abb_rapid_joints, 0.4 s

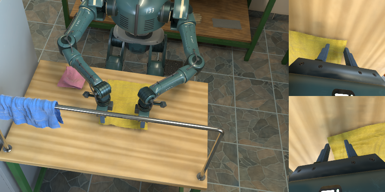R joints 83 17 -90 65 85 -86 -43, 565 -95 838, 0 0 -100, -100 0 0, 47. L joints 77 18 -80 66 77 -91 -43, 562 98 836, -1 0 -100, 100 -1 -1, 46. Torso joints 333. Base. Camera 1474 107 2210, -61 -1 -79, -11 99 7
T_ROB_R: MoveAbsJ [83.0,17.4,-89.8,64.9,84.8,-85.6,-42.5], vmax, fine, tool0;
T_ROB_R: g_MoveTo 46.7;
T_ROB_L: MoveAbsJ [77.4,17.8,-80.2,66.1,76.9,-90.7,-43.5], vmax, fine, tool0;
T_ROB_L: g_MoveTo 46.4;
Set_torso [333.3];
Set_base [0.0,0.0,0.0];

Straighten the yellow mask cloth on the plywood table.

T_ROB_R: MoveAbsJ [82.8,17.3,-90.1,64.5,84.7,-85.1,-42.6], vmax, fine, tool0;
T_ROB_L: MoveAbsJ [77.2,17.7,-80.3,65.7,76.6,-90.2,-43.6], vmax, fine, tool0;
Set_base [0.0,0.1,0.0];
